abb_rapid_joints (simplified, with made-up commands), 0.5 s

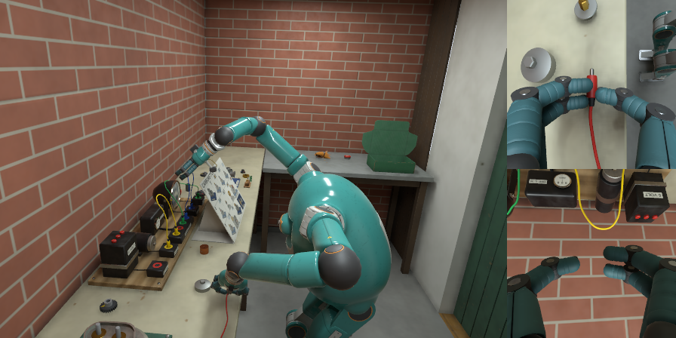R joints 148 49 -92 96 81 -73 -14, 594 -2 328, 74 7 -67, -11 99 -1, 26, tips 0 -22 130, 12 21 131, -12 21 131. L joints 127 119 -125 135 -65 40 -165, 355 275 28, 20 -55 -81, -97 1 -25, 4, tips 0 13 130, 12 -7 129, -12 -10 131. Torso joints 417. Base. Camera 232 1186 752, 6 -95 -31, -100 -7 4
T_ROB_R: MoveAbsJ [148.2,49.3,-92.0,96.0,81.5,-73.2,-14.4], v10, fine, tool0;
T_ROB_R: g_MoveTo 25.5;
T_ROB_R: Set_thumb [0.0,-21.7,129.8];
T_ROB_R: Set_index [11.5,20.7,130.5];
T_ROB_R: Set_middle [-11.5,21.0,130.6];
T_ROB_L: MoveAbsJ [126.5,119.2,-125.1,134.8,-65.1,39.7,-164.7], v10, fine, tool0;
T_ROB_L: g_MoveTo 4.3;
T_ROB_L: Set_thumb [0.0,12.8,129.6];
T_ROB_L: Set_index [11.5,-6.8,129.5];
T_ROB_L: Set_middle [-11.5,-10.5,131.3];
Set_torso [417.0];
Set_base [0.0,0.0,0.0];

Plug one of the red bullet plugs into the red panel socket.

T_ROB_R: g_MoveTo 25.1;
T_ROB_R: Set_thumb [0.0,-21.6,129.8];
T_ROB_R: Set_index [11.5,20.3,130.7];
T_ROB_R: Set_middle [-11.5,21.7,130.2];
T_ROB_L: MoveAbsJ [127.1,119.5,-123.0,135.3,-65.2,41.5,-163.6], v30, fine, tool0;
T_ROB_L: g_MoveTo 0.0;
T_ROB_L: Set_thumb [0.0,9.9,128.4];
T_ROB_L: Set_index [11.5,-6.2,129.5];
T_ROB_L: Set_middle [-11.5,-7.3,129.2];
